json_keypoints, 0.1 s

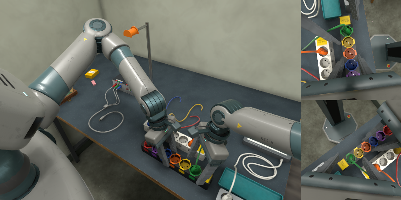R 458 -88 860, -21 16 -96, 60 80 0, 95. L 444 18 828, 3 -25 -97, -99 -13 0, 50. Camera 113 -271 1490, 51 58 -64, 71 -70 -7
{"right": {"points": [483.1, -107.4, 976.0, 423.2, -133.9, 860.1, 492.6, -42.2, 860.4]}, "left": {"points": [440.1, 47.9, 944.0, 409.7, 13.2, 827.9, 478.8, 22.3, 827.9]}}

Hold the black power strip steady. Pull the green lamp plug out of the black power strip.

{"right": {"points": [483.0, -107.5, 976.1, 423.0, -133.7, 860.3, 492.7, -42.3, 860.5]}, "left": {"points": [439.6, 47.8, 944.2, 414.3, 13.7, 828.1, 473.3, 21.6, 828.2]}}
